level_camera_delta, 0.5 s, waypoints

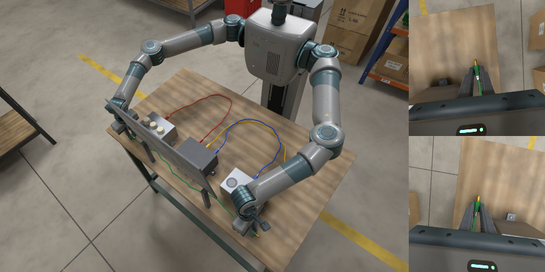R -503 1027 773, -13 98 11, 65 0 76, 16. L 70 1026 267, 13 98 -12, -66 0 -76, 16. Base. Camera 1041, -9 81 58, 99 11 0

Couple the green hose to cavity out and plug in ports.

R506444506500498500484 L505444506500503500484 B500500500
